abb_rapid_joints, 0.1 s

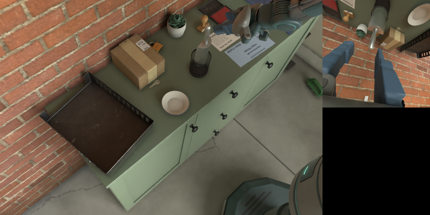R joints 7 28 118 -51 -15 36, 667 -30 303, 69 12 -72, -18 98 -1, 55. Torso joints 310. Camera 296 549 1022, 34 -30 -89, -66 -75 1
MoveAbsJ [7.2,28.4,118.3,-50.7,-15.1,36.2], vmax, fine, tool0;
g_MoveTo 55.3;
Set_torso [310.0];

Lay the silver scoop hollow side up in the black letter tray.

MoveAbsJ [8.8,29.4,117.5,-53.4,-17.4,37.8], vmax, fine, tool0;
